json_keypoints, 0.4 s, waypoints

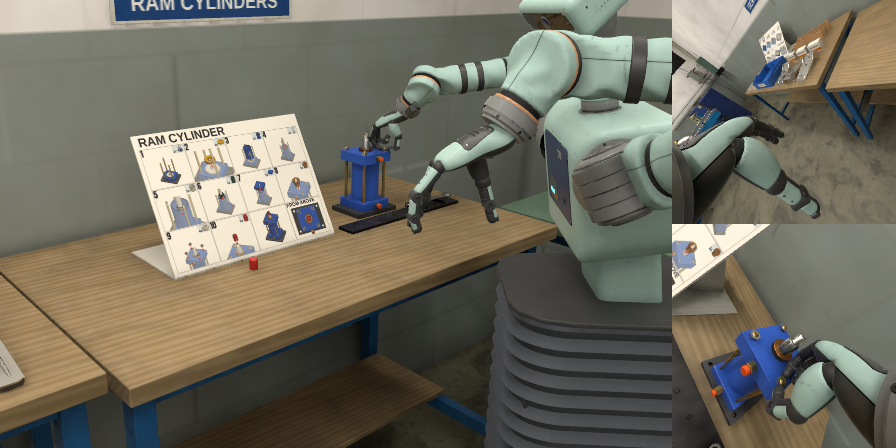R 427 -533 156, 0 0 -100, 91 -43 0, 7, tips 14 26 91, 15 53 92, 6 37 62. L 328 436 309, 0 0 -100, -94 -35 0, 81, tips 13 10 103, 18 -89 104, 3 -90 105. Base. Camera 400 1237 576, 8 -94 -33, -100 -9 1
{"right": {"points": [427.9, -533.1, 276.3, 415.3, -527.6, 156.3, 439.3, -538.9, 156.2], "thumb": [14.4, 25.6, 90.7], "index": [14.7, 52.9, 92.0], "middle": [5.5, 36.7, 62.4]}, "left": {"points": [328.0, 435.6, 428.5, 281.0, 418.4, 308.4, 375.4, 453.3, 308.6], "thumb": [12.7, 10.3, 103.3], "index": [17.8, -89.0, 104.3], "middle": [3.4, -89.5, 105.2]}, "base": [0.0, 0.0, 0.000]}

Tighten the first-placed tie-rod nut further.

{"right": {"points": [426.8, -533.3, 275.3, 418.9, -524.1, 155.4, 433.2, -541.8, 155.3], "thumb": [14.4, 28.9, 90.8], "index": [14.9, 51.0, 90.8], "middle": [5.5, 36.8, 61.8]}, "left": {"points": [328.5, 436.6, 428.2, 281.1, 419.5, 308.2, 375.7, 453.7, 308.1]}, "base": [0.1, -0.1, 0.000]}
